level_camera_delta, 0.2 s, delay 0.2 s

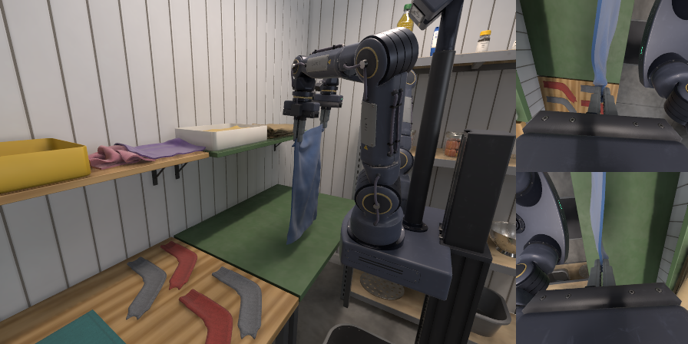R 272 82 1033, -6 100 4, -82 -7 57, 3. L 138 112 845, -5 100 4, 82 7 -57, 5. Base. Camera 585, 0 27 96, 100 -1 0

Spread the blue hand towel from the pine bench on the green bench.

R548517472498499498499 L545518465498499498495 B500500500
